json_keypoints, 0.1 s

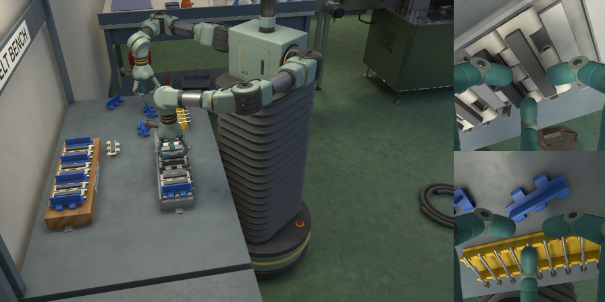R 345 -427 104, 0 0 -100, -99 -15 0, 29, tips 0 -23 132, 19 11 132, -19 11 132. L 538 -13 72, -1 2 -100, -58 -81 -1, 35, tips 0 26 132, 22 -13 132, -21 -13 132. Base. Camera 1266 961 942, -59 -56 -58, -69 73 -1
{"right": {"points": [345.0, -427.5, 224.3, 369.1, -423.7, 104.3, 320.5, -430.9, 104.3], "thumb": [0.0, -23.0, 132.1], "index": [19.4, 11.1, 132.3], "middle": [-19.4, 11.0, 132.1]}, "left": {"points": [539.4, -15.1, 191.7, 522.4, -35.0, 71.4, 554.3, 9.4, 72.0], "thumb": [0.0, 25.9, 132.2], "index": [21.8, -13.2, 131.9], "middle": [-21.1, -12.9, 132.2]}, "base": [0.0, 0.0, 0.000]}

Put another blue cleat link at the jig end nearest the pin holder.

{"right": {"points": [335.8, -429.2, 186.6, 359.9, -434.6, 66.5, 311.4, -422.9, 66.7], "thumb": [0.0, -23.5, 132.1], "index": [19.5, 11.2, 132.5], "middle": [-20.2, 11.2, 132.5]}, "left": {"points": [523.7, 24.3, 215.4, 506.2, 3.8, 95.2, 538.7, 49.2, 95.7], "thumb": [0.0, 26.6, 132.2], "index": [22.8, -13.1, 132.3], "middle": [-21.9, -13.5, 132.6]}, "base": [0.1, 0.2, 0.000]}
